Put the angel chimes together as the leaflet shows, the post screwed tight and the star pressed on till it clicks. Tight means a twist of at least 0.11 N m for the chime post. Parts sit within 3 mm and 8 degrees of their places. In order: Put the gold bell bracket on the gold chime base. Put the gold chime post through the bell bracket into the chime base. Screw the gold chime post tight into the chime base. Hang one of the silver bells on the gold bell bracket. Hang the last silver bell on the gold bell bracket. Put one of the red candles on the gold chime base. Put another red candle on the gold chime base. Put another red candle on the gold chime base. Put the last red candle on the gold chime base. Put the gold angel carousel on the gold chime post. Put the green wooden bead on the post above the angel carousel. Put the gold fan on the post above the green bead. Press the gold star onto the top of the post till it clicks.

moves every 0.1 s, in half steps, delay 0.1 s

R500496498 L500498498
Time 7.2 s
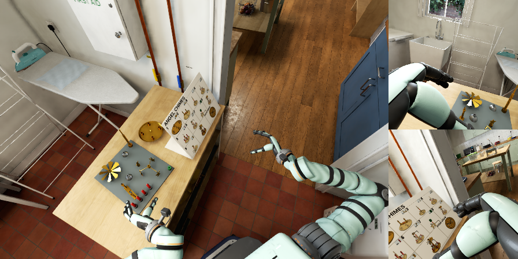C556 R549677349412537529530497595080t513490603i518589604m503590605e648684293 L437673290485553583599506514081t513510603i518411604m503411605e409649214

R501492496 L501492496
R501480494e500494502 L501480494e503482495
R501466494502500500500e498482501 L501466494502500500500e506464491
R501454494e500462500 L501454494e509452490
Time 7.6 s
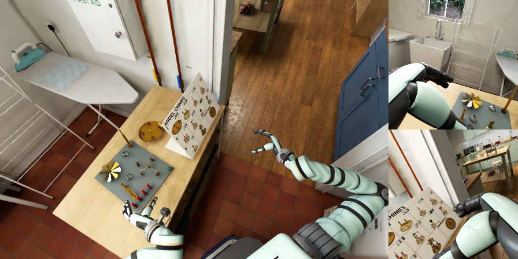C556 R549674349412537529530497595080t513490603i518589604m503590605e647684293 L437670290485553583599506514081t513510603i518411604m503411605e409647213

R501448494e500450500 L501448494e509448488
R501440496e499446504 L501442496e509448488
R500444498e500448502 L500446498e509452490
R500454500e500454500 L498454500e506458491
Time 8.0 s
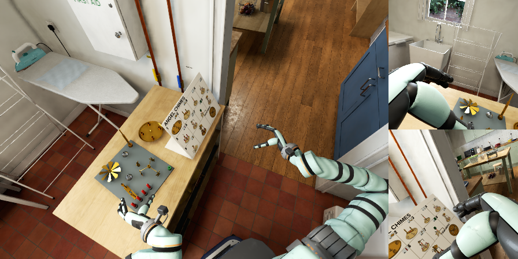C556 R549662348412536529530496595080t513490603i518589604m503590605e647674293 L438658289485553584599506514081t513510603i518411604m503411605e411636210

R498458500e500456500 L499460498e506460493
R499454498e500452500 L500456498e506458493
R501458496e500456498 L501460496e505462495
R501464496e500462498 L499462496e503464495
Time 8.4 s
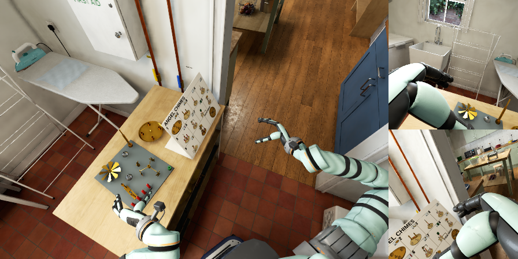C556 R549653348412537529530496595080t513490603i518589604m503590605e647663293 L438649289485553584599506514081t513510603i518411604m503411605e413626208

R500458498e500456500 L499458498e503460495
R500458500e500456500 L500460498e505460497
R499464498e500460500 L500464498e505462497
R499466498e500464500 L498468500e503466497
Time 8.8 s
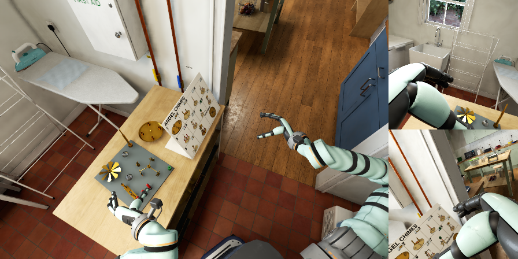C556 R549645349412536529530496595080t513490603i518589604m503590605e648654293 L438641289485553584599506514081t513510603i518411604m503411605e414617207

R499472498e500468500 L498474500e502468499
R499484498e500480500 L499484498e500478502
R500494498e498496500 L499494496498500500500
R500498498498500500500
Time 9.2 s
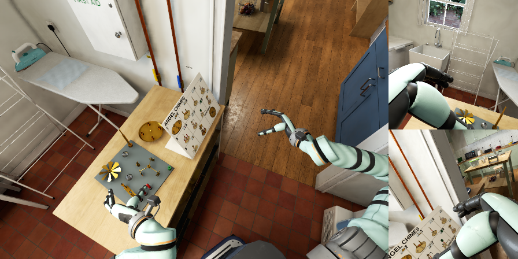C556 R549641349412536529530496595080t513490603i518589604m503590605e648648293 L437637290485553583599506514081t513510603i518411604m503411605e414610207

hold
L500494498
hold
B503499497
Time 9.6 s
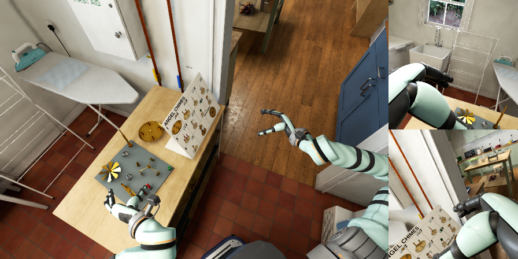C556 R549641349412537529530497595080t513490603i518589604m503590605e647648293 L437637290485554583599506514081t513510603i518411604m503411605e414610207

B510498489
B519496479
B529493469
B538490460
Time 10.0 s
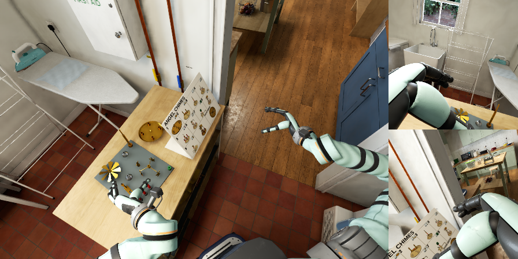C556 R553640352413537533534497594080t513490603i518589604m503590605e649648293 L440636298489553584599506510081t513510603i518411604m503411605e413610216

B545487452
L500500510500500500500 B551485444
B557484438
B561483434
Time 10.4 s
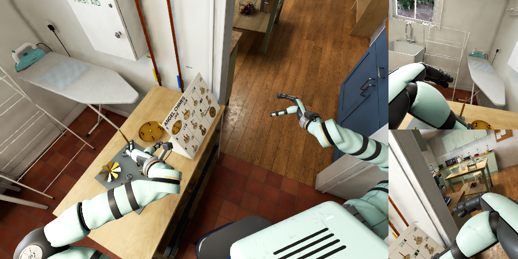C556 R569641371419537546549497587080t513490603i518589604m503590605e654648296 L448637335502553585600506494081t513510603i518411604m503411605e409611253

B562482432
B563481431
B563482432
B560483435
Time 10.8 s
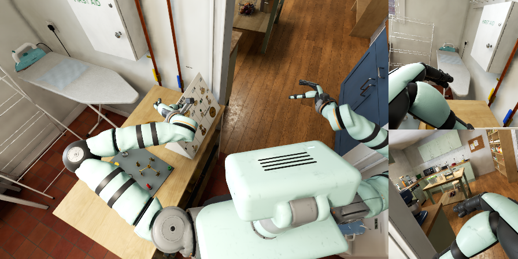C556 R594641389431537562566497575080t513490603i518589604m503590605e662648297 L468637379520553582596506473081t513510603i518411604m503411605e414611306

B556484439
B551486445
B544488452
B536490461
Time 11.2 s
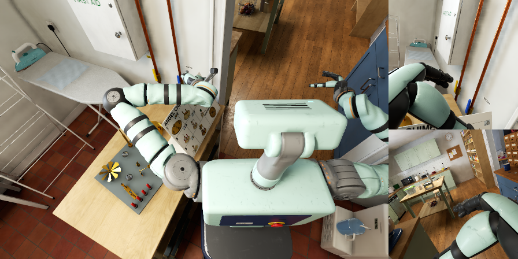C556 R619641400443537573578497562080t513490603i518589604m503590605e669648298 L494637413534554577590506457081t513510603i518411604m503411605e427610352

B528492470
B519495480
B509498490
hold
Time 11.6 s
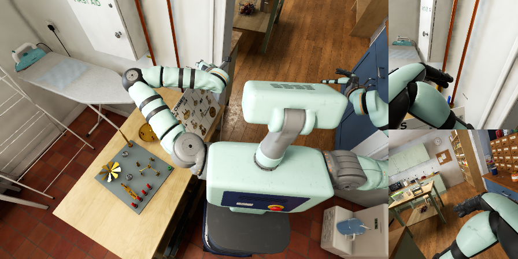C556 R631641404449537578583497556080t513490603i518589604m503590605e673648297 L508637427540554574586506449081t513510603i518411604m503411605e437610375

hold
hold
hold
hold
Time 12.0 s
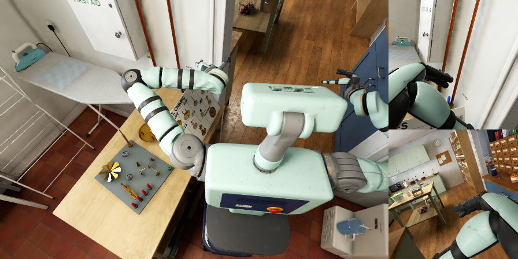C556 R630641402449537578583497556080t513490603i518589604m503590605e673648297 L507637425540553575586506449081t513510603i518411604m503411605e437610376

hold
hold
hold
R496494493
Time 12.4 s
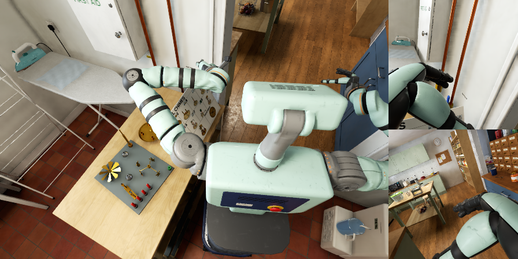C556 R631641403449537578583497556080t513490603i518589604m503590605e673648297 L507637427540553574586506449081t513510603i518411604m503411605e438611376

hold
hold
Li501500500
Lm501500500
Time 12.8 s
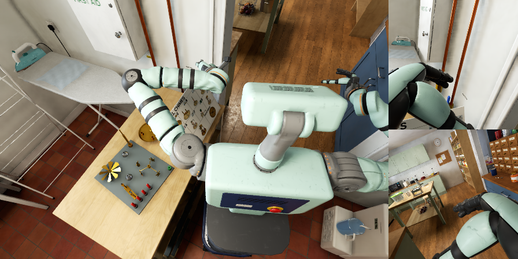C556 R631641403449537578583497556080t513490603i518589604m503590605e673648297 L507637426540553574586506449081t513510603i518411604m503411605e437610376

Li502500500m502500500
hold
hold
hold
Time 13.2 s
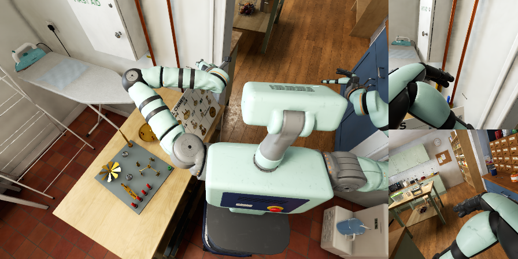C556 R631641403449537578583497556080t513490603i518589604m503590605e673648297 L507637426540553574586506449081t513510603i520411604m505411605e438610376

hold
L505486497504502493500
L514472493506504485500
L521454489510506478500
